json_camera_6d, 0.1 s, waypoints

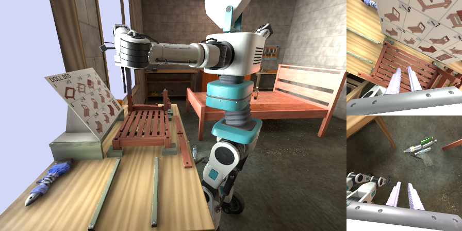R 401 -215 1347, -1 93 36, 58 -29 76, 26. L -224 -118 786, 0 93 36, -62 -28 73, 24. Base. Camera 425, 1 -93 -36
{"right": {"position": [0.401, -0.215, 1.347], "rotation": [-0.815, -0.215, 0.539, 0.580, -0.288, 0.762], "gripper": 0.026}, "left": {"position": [-0.224, -0.118, 0.786], "rotation": [-0.784, 0.220, -0.581, -0.621, -0.282, 0.731], "gripper": 0.024}, "base": [0.000, 0.000, 0.000]}

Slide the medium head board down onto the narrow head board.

{"right": {"position": [0.403, -0.215, 1.347], "rotation": [-0.819, -0.208, 0.535, 0.574, -0.293, 0.764], "gripper": 0.026}, "left": {"position": [-0.223, -0.119, 0.785], "rotation": [-0.794, 0.212, -0.570, -0.609, -0.285, 0.741], "gripper": 0.024}, "base": [-0.037, -0.002, 0.105]}
